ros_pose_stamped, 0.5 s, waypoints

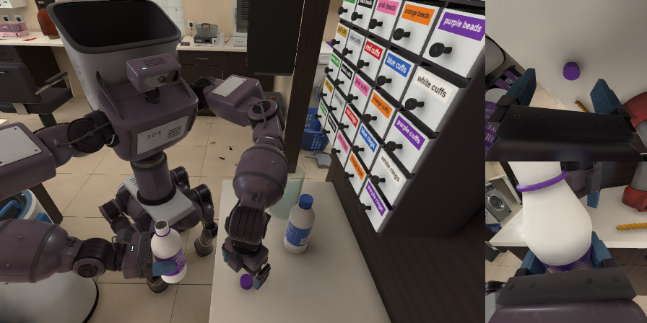R 618 -224 101, 56 82 -14, 83 -56 0, 68. L 760 -104 64, -1 0 -100, 100 6 -1, 94. Camera 983 -356 663, -55 57 -61, 71 71 3
right_pose: {position: {x: 0.6182, y: -0.2238, z: 0.1012}, orientation: {x: -0.669, y: -0.353, z: -0.578, w: 0.306}}
right_gripper: {position: 0.0675}
left_pose: {position: {x: 0.7597, y: -0.1037, z: 0.0636}, orientation: {x: -0.685, y: -0.728, z: 0.003, w: 0.007}}
left_gripper: {position: 0.0940}

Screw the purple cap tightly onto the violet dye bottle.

right_pose: {position: {x: 0.6179, y: -0.2239, z: 0.1019}, orientation: {x: -0.668, y: -0.353, z: -0.579, w: 0.306}}
right_gripper: {position: 0.0540}
left_pose: {position: {x: 0.7664, y: -0.1051, z: 0.0454}, orientation: {x: -0.685, y: -0.729, z: 0.002, w: 0.007}}
left_gripper: {position: 0.0560}
